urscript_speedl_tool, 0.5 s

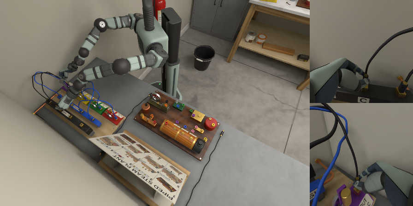R -711 910 749, -28 65 -70, -95 -6 32, 1, tips 14 30 105, 13 50 106, 6 38 53, -9 37 47. L -629 837 497, -79 60 6, 10 4 99, 2, tips 14 -30 104, 14 -50 106, 5 -38 52, -9 -36 46. Base. Camera 994, -4 86 52, 100 5 0

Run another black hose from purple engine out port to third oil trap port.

speedl(in_tool([0.010, 0.002, -0.007, 0.00, 0.00, 0.00]), a=5) # right
rq_move(255) # right
set_thumb([0.000, 0.000, 0.000]) # right
set_index([0.000, 0.000, 0.000]) # right
set_middle([0.000, 0.000, 0.000]) # right
set_ring([0.000, 0.000, 0.000]) # right
speedl(in_tool([-0.008, 0.000, 0.007, 0.00, 0.00, 0.00]), a=5) # left
rq_move(255) # left
set_thumb([0.000, 0.000, 0.000]) # left
set_index([0.000, 0.000, 0.000]) # left
set_middle([0.000, 0.000, 0.000]) # left
set_ring([0.000, 0.000, 0.000]) # left
set_base([0.000, 0.000, 0.000])
